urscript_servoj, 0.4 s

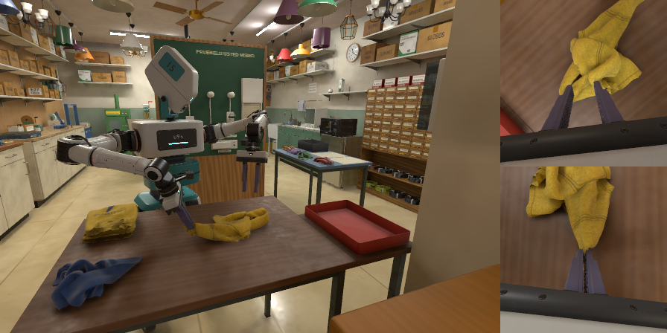R joints 95 43 -104 89 -66 64 -19, 504 -133 869, -3 42 -91, 84 -48 -25, 4. L joints 113 38 -111 95 107 -68 -4, 528 142 956, 16 -21 -96, -83 -56 -2, 40. Torso joints 319. Base. Camera 1298 -511 1306, -74 63 -24, 64 76 0
servoj([1.6538, 0.7427, -1.8156, 1.5522, -1.1505, 1.1148, -0.3259]) # right
rq_move(247) # right
servoj([1.9728, 0.6710, -1.9310, 1.6543, 1.8748, -1.1803, -0.0724]) # left
rq_move(176) # left
set_torso([0.319])
set_base([0.000, 0.000, 0.0000])

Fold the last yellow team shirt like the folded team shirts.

servoj([1.6599, 0.7918, -1.8413, 1.5852, -1.1219, 1.0516, -0.3778]) # right
rq_move(245) # right
servoj([2.0502, 0.5656, -1.9700, 1.7492, 1.8374, -1.1574, 0.2969]) # left
rq_move(170) # left
set_torso([0.316])
set_base([0.000, 0.000, 0.0003])
